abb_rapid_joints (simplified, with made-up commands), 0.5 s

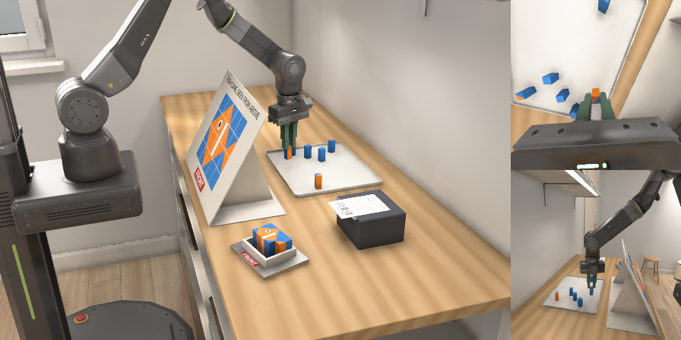R joints -8 50 81 0 49 -103, 601 8 75, 0 1 -100, -94 -35 0, 15. Torso joints 478. Base. Camera 163 -1298 650, 23 87 -43, 96 -27 -3
MoveAbsJ [-7.6,49.9,81.0,0.5,49.0,-103.1], v10, fine, tool0;
g_MoveTo 15.3;
Set_torso [477.8];
Set_base [0.0,0.0,0.0];

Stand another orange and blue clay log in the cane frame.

MoveAbsJ [4.7,47.1,81.1,0.6,51.7,-115.4], v300, fine, tool0;
g_MoveTo 12.4;
Set_base [-0.1,-0.1,0.0];
